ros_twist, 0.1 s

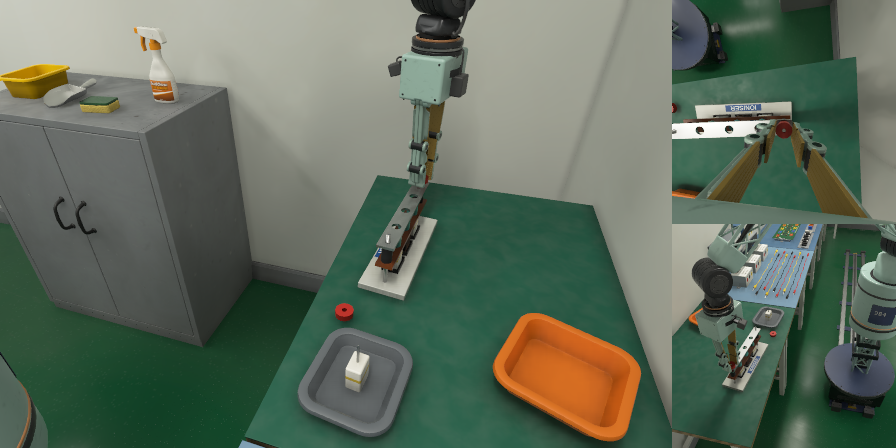R 701 -598 138, 0 0 -100, 96 -28 0, 30. Base. Camera -114 -667 543, 79 25 -56, 30 -95 0

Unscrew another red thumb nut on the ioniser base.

twist: {linear: {x: 0.002, y: -0.003, z: 0.002}, angular: {x: 0.00, y: -0.01, z: 1.50}}
gripper: {position: 0.000}
cmd_vel: {linear: {x: 0.000, y: 0.000}, angular: {z: 0.00}}
